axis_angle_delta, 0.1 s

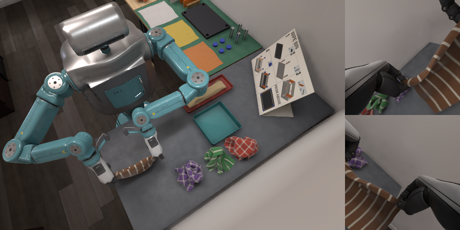R 511 -231 952, 7 0 -100, 100 1 7, 0, tips 14 43 122, 18 55 125, 5 53 123. L 511 -24 911, 7 0 -100, -100 -1 -7, 0, tips 16 -49 122, 23 -54 126, 4 -47 122. Base. Camera 757 -40 1781, -40 19 -90, 51 86 -5

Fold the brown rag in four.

right position: 1.4 0.0 -0.9; rotation: 0.29 -0.92 -0.26 0.1; thumb: 0.4 2.0 -0.9; index: 0.2 -1.6 -0.7; middle: 0.0 -0.4 -0.2
left position: 1.4 0.0 -0.8; rotation: -0.74 -0.65 -0.15 0.1; thumb: 0.2 -1.7 -0.8; index: -0.3 1.8 -0.8; middle: 0.0 0.1 -0.1
base: 0.0 0.0 0.0
